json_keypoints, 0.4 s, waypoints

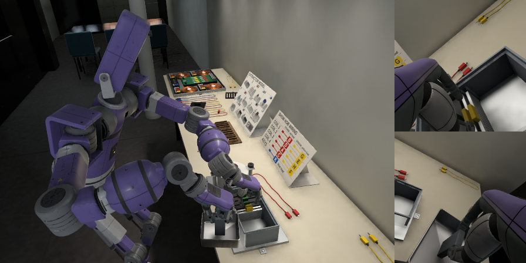R 555 -299 264, -1 0 -100, 98 18 -1, 13, tips 16 28 124, 16 67 125, 6 45 63, -10 43 56. L 619 -43 101, 0 4 -100, -91 -42 -2, 25, tips 15 -18 125, 16 -72 125, 6 -43 74, -10 -40 65. Base. Camera 676 -862 883, -25 83 -49, 96 26 -6
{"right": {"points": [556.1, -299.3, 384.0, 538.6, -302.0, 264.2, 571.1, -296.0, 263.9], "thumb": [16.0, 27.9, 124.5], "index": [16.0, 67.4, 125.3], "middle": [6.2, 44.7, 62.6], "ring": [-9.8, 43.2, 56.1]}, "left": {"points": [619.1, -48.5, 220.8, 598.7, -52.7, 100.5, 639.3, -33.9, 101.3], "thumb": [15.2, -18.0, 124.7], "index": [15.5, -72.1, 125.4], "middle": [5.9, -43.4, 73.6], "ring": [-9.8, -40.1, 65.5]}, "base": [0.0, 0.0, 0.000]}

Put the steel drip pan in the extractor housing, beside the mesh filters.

{"right": {"points": [618.1, -167.1, 334.5, 608.1, -170.4, 214.5, 626.9, -163.5, 214.4], "thumb": [17.2, 44.3, 120.1], "index": [18.0, 50.5, 120.3], "middle": [6.3, 44.7, 62.5], "ring": [-9.8, 43.3, 56.1]}, "left": {"points": [594.1, 71.9, 327.1, 573.5, 70.2, 207.0, 613.9, 80.3, 207.2], "thumb": [15.2, -21.0, 124.7], "index": [15.4, -71.8, 125.3], "middle": [5.8, -43.6, 73.9], "ring": [-9.9, -40.4, 65.0]}, "base": [-0.2, 0.0, 0.000]}
